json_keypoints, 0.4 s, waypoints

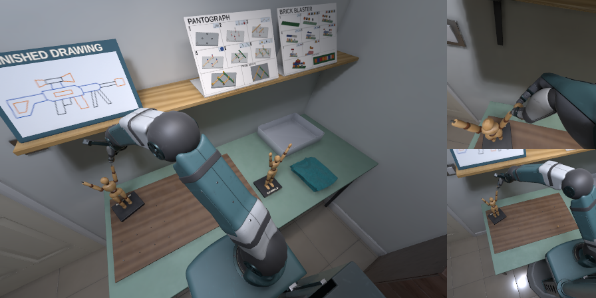R 659 353 379, -2 52 -85, 97 -20 -15, 0, tips 16 37 124, 15 61 126, 7 44 66. Base. Head -28 47. Camera 11 136 947, 61 -32 -73, -46 -89 0
{"arm": {"points": [661.8, 290.6, 481.0, 649.5, 355.3, 380.2, 669.0, 351.2, 377.2], "thumb": [15.9, 37.2, 124.4], "index": [15.4, 60.7, 125.9], "middle": [6.6, 43.9, 65.7]}, "base": [0.0, 0.0, 0.000], "head": [-0.481, 0.818]}

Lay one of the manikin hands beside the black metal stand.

{"arm": {"points": [665.2, 305.9, 480.6, 647.4, 363.1, 376.1, 667.2, 360.4, 373.2], "thumb": [16.4, 42.7, 122.6], "index": [16.1, 55.0, 124.1], "middle": [6.6, 44.5, 65.3]}, "base": [0.2, 0.0, 0.001]}
